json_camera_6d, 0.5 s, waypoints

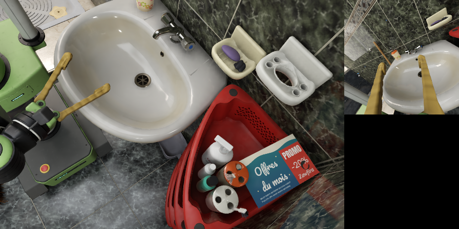R -206 -99 569, 45 -71 53, 75 63 20, 96. Camera 1540, 9 -38 -92
{"arm": {"position": [-0.206, -0.099, 0.569], "rotation": [0.477, -0.311, -0.822, 0.752, 0.628, 0.199], "gripper": 0.096}}

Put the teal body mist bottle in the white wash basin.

{"arm": {"position": [-0.181, -0.072, 0.572], "rotation": [0.510, -0.392, -0.766, 0.733, 0.663, 0.148], "gripper": 0.090}}
